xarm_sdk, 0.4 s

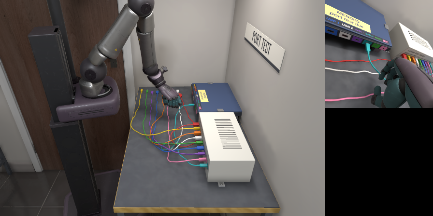R 419 4 55, 0 0 -100, 71 -70 0, 7, tips 18 32 106, 18 63 108, 6 44 74, -10 40 66, -22 39 59. Base. Camera 104 -1018 710, 21 82 -52, 97 -26 -1
arm.set_servo_cartesian([419.3, 3.5, 54.7, 179.8, 0.1, 45.3])
arm.set_gripper_position(60)
arm.move_thumb(17.7, 31.6, 106.4)
arm.move_index(17.7, 63.2, 107.5)
arm.move_middle(6.5, 43.6, 73.9)
arm.move_ring(-9.7, 40.4, 65.7)
arm.move_little(-21.6, 39.4, 59.1)
base.move(0.0, 0.0, 0.0)

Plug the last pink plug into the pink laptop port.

arm.set_servo_cartesian([444.5, 137.4, 36.9, 179.9, 0.0, 65.0])
arm.set_gripper_position(61)
arm.move_thumb(17.4, 31.1, 106.4)
arm.move_index(17.6, 63.3, 107.2)
arm.move_middle(6.3, 43.9, 73.3)
arm.move_ring(-9.8, 40.4, 65.6)
arm.move_little(-21.3, 39.4, 58.6)
base.move(0.1, 0.0, 0.0)
